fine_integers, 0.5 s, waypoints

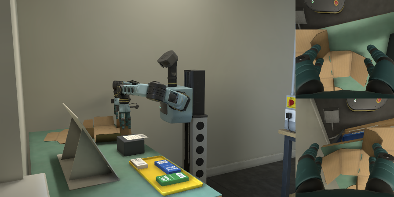R 406 -176 84, 0 -9 -100, -1 100 -9, 112, tips 19 -66 131, 19 69 129, -19 69 130, -19 -66 131. L 401 161 82, -1 9 -100, -1 100 9, 103, tips 19 58 131, 19 -61 130, -19 -61 130, -19 58 131. Base. Camera 589 1737 456, -20 -97 -13, -98 21 -1
40612,-17646,8358,153,-31363,1432,11170,1858,-6588,13114,1857,6936,12940,-1857,6916,13014,-1857,-6573,13120,40145,16126,8191,195,-31319,-1450,10308,1856,5785,13113,1857,-6143,13010,-1857,-6147,13033,-1857,5772,13104,0,0,0

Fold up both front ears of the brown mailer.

40401,-10392,3880,175,-31379,1341,11170,1858,-6583,13117,1857,6623,13128,-1857,6870,12959,-1857,-6567,13123,40203,8840,3765,190,-31345,-1363,10103,1856,5756,13108,1857,-5887,13059,-1857,-6070,13013,-1857,5759,13095,7,-1,2
